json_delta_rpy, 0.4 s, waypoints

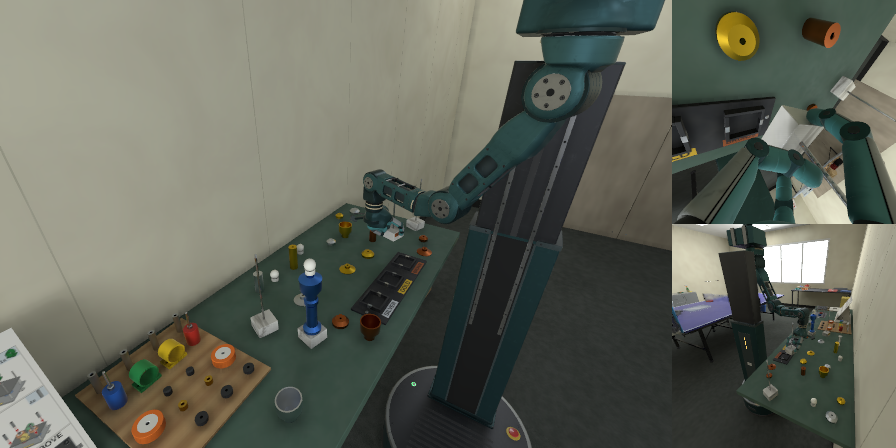R -131 -387 113, -59 22 -78, -74 24 62, 57, tips 0 30 106, 34 20 156, -35 20 156. Base. Camera 853 -27 697, -76 -45 -47, -52 86 1

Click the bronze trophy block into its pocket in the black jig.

{"arm": {"position": {"x": 27.8, "y": 61.5, "z": -42.5}, "rotation": {"roll": -0.9, "pitch": 0.0, "yaw": 14.5}, "grip": 0.29, "thumb": {"thumb_x": 0.0, "thumb_y": -0.2, "thumb_z": 0.2}, "index": {"index_x": -11.1, "index_y": -6.5, "index_z": -2.5}, "middle": {"middle_x": 11.7, "middle_y": -6.8, "middle_z": -2.5}}, "base": {"forward": 0.1, "left": 0.0, "turn_left": 0.0}}
